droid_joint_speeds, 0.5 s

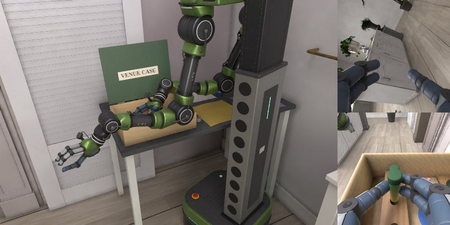R joints -63 17 83 57 -63 42, 297 425 96, 26 84 -47, 96 -26 7, 11, tips 0 -13 145, 12 15 146, -12 14 147. L joints 79 7 98 6 -66 20, 193 843 105, 2 98 -22, 31 -21 -93, 44, tips 0 31 146, 12 -30 147, -12 -30 147. Torso joints 589. Base. Camera -662 1035 715, 67 -58 -46, -67 -74 -4

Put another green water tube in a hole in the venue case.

[-0.01, 0.00, 0.00, -0.02, 0.00, 0.01, 1.00, 0.000, 0.000, 0.000, 0.000, 0.000, 0.000, 0.000, 0.000, 0.000, 0.00, 0.00, 0.00, 0.00, 0.00, 0.00, 0.65, 0.000, 0.000, 0.000, 0.000, 0.000, 0.000, 0.000, 0.000, 0.000, 0.000, 0.000, 0.000, 0.000]
